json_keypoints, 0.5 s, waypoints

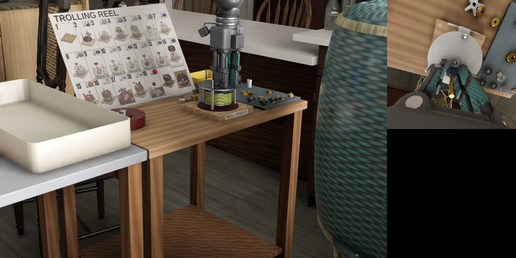R 563 -94 98, 1 0 -100, -9 -100 0, 29. Camera -363 1101 473, 62 -71 -33, -75 -66 1
{"arm": {"points": [562.2, -93.8, 218.3, 565.4, -69.6, 98.3, 561.0, -118.1, 98.3]}}

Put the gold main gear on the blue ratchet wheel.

{"arm": {"points": [565.3, -106.0, 297.7, 569.4, -74.9, 177.7, 563.7, -137.4, 177.7]}}
